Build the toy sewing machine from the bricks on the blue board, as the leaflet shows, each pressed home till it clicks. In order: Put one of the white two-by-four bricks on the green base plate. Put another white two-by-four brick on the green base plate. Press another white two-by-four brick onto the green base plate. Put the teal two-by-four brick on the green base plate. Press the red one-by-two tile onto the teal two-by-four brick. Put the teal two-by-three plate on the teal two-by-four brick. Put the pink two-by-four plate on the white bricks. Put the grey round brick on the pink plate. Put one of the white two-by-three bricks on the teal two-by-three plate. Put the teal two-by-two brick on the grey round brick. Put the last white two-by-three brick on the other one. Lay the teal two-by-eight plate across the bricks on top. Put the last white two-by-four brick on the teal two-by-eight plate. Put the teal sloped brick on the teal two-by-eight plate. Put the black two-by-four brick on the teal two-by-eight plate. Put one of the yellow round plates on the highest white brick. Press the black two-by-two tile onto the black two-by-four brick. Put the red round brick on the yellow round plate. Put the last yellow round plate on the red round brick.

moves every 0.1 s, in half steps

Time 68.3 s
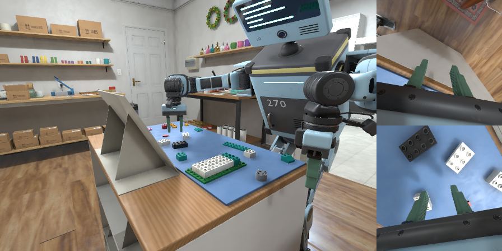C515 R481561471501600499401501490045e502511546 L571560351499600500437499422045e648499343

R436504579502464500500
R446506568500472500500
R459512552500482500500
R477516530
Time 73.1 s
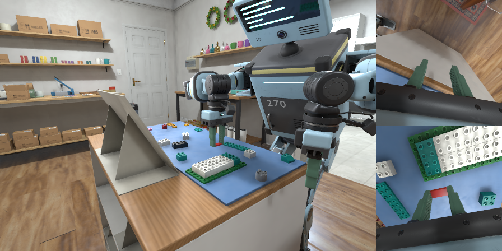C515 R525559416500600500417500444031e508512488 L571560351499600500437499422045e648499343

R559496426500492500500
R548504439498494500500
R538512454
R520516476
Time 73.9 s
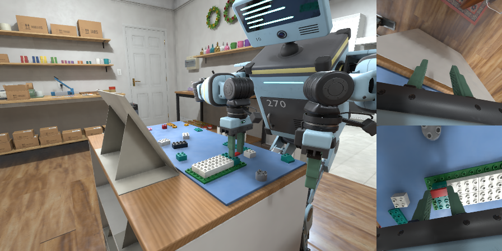C515 R539562399500600500421500439031e517513473 L571560351499600500437499422045e648499343

hold
hold
R498504498500502502500
R498508496
R500510498
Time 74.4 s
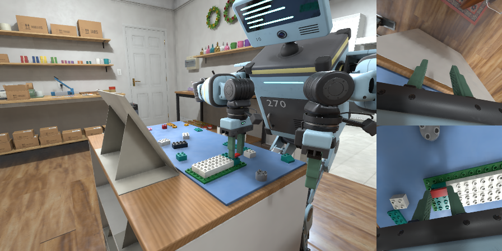C515 R538563399500600500420500440031e517513473 L571560351499600500437499422045e648499343

R500506500498500500500
R500504500
R500504500
R500504500
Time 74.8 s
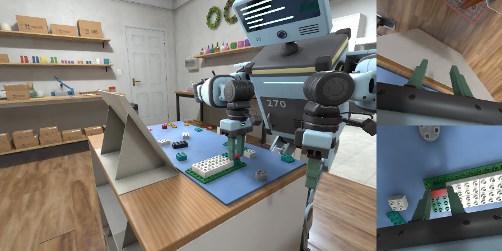C515 R538564399499600499420499440031e517514473 L571560351499600500437499422045e648499343

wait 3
R498502502
hold
R500502500
R500500500
R500498500500500500510
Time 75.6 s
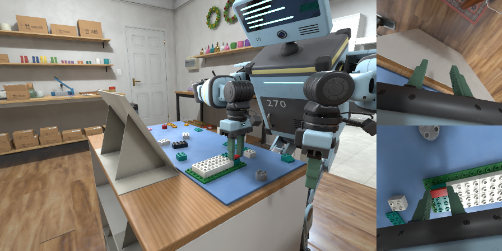C515 R538564399500600499420499440031e517514474 L571560351499600500437499422045e648499343

R500498498500500500506
hold
R502500500
R500498500
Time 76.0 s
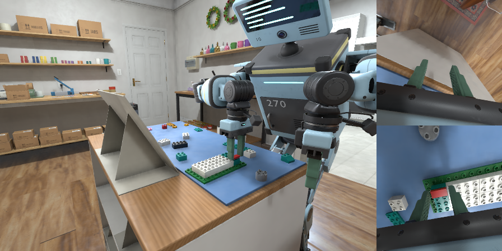C515 R538564399500600499420499440037e517514473 L571560351499600500437499422045e648499343

R500492500
R500486500
R500490500
R498496500
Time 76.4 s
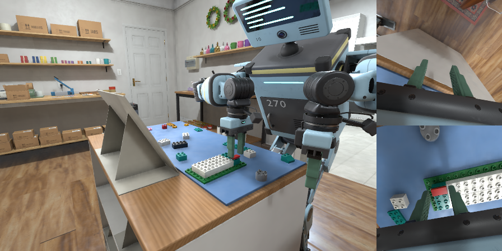C515 R538562399500600499420499440037e517513473 L571560351499600500437499422045e648499343

hold
R500500500500500500472
R500500500
hold
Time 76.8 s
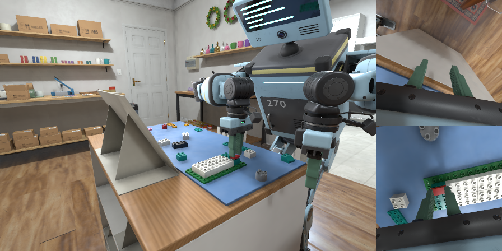C515 R538562399500600499420499440014e517513473 L571560351499600500437499422045e648499343

hold
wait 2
R500502500
R500506500
R500510500
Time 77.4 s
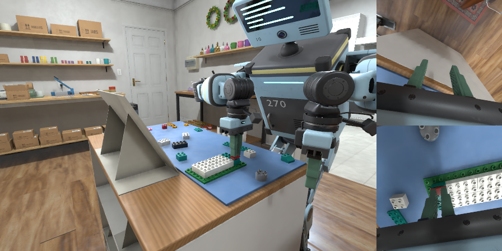C515 R538562399500600499420499440009e517513473 L571560351499600500437499422045e648499343

R500512500
R500514500
R500518500
R500516500
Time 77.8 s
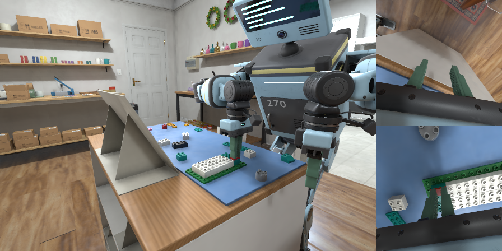C515 R538564399499600499420499440009e517514474 L571560351499600500437499422045e648499343

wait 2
R500504500
R499490506502498500500
R495474529500490500500
R487464556500482500540
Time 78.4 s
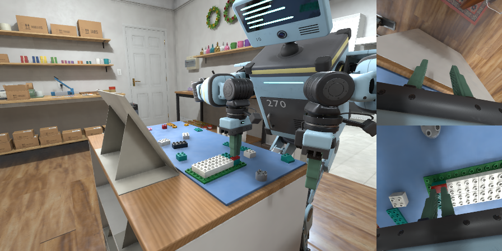C515 R538561401499600500422499437009e515513475 L571560351499600500437499422045e648499343

R482474582500472500540
R478492597500466498540
R476502603502464498500e453498595
R476502603502464498500
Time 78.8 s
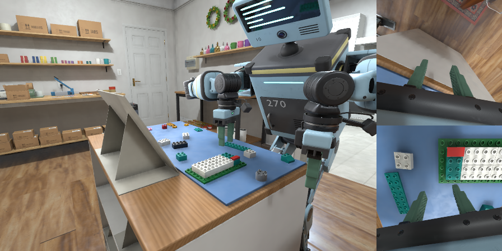C515 R533558421500600499438499421056e505512493 L571560351499600500437499422045e648499343

R478500603502462500500
R478502605502462500500
R478502605500464498500
R476500605500464498500
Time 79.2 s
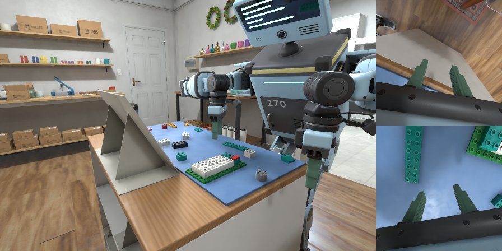C515 R528559443500600499462499408056e499512515 L571560351499600500437499422045e648499343

R476500605502462500500
R478502603502462500500
R478502603502464500500
R476500603502464500500
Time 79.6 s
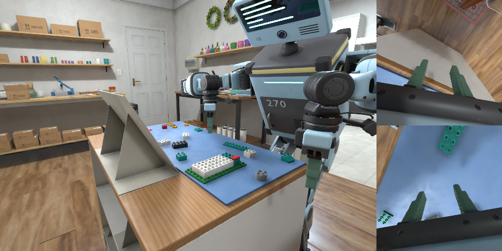C515 R523559465500600499489499401056e500511539 L571560351499600500437499422045e648499343

R476500603502464498500
R476502603502464498500e540480615
R476502603500462500500e550474616
R476500603500462500500 Le500496500
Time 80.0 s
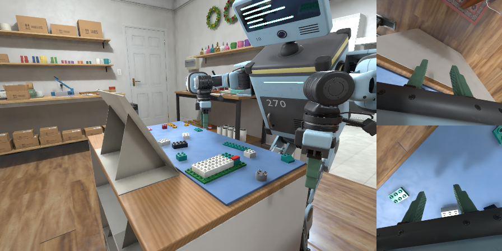C515 R518559487501600499517499401056e509507565 L571560351499600500437499422045e648499343

R478500603502464500500
R480502597502466500500
R482508582502474500500
R486512564500482500500
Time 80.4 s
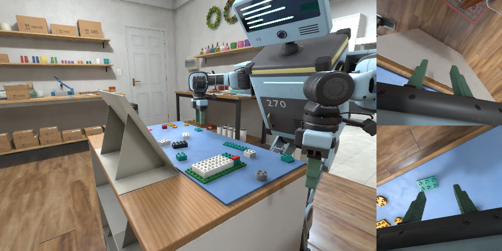C515 R514560508501600500539499408056e523503585 L571560351499600500437499422045e648499343

R492516537500490500500
R496516517
R498510504
hold
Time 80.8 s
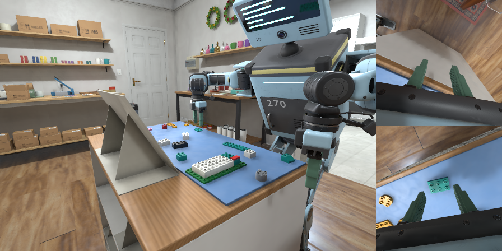C515 R512563513501600500543499410056e528502589 L571560351499600500437499422045e648499343

hold
hold
R500514500500500500491
R500528500
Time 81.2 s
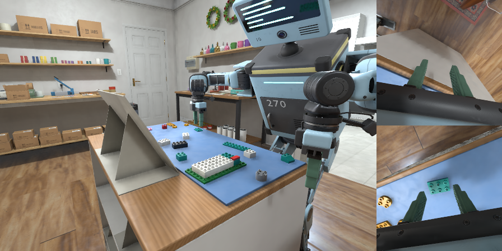C515 R512565513501600500543499410048e528502589 L571560351499600500437499422045e648499343

R500532500
R500528500
R500520500
R500512500
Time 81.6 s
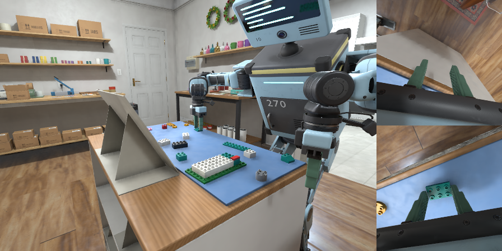C515 R512570513501600500543499410047e527503588 L571560351499600500437499422045e648499343

hold
hold
R500500500500500500491
hold
hold
